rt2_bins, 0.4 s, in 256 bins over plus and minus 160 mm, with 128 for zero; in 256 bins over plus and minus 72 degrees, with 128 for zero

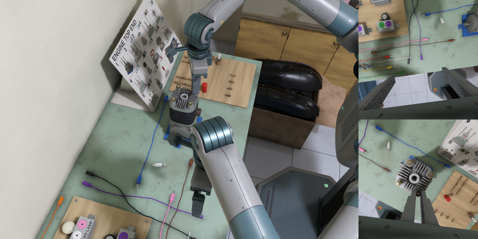R 626 -3 1043, 0 0 -100, 38 -92 0, 12. L 505 376 1100, 0 0 -100, 1 -100 0, 128. Base. Camera 466 737 1924, 16 -55 -82, -96 -29 0

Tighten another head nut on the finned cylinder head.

0 128 128 128 128 128 127 201 128 128 128 128 128 128 1 128 128 128
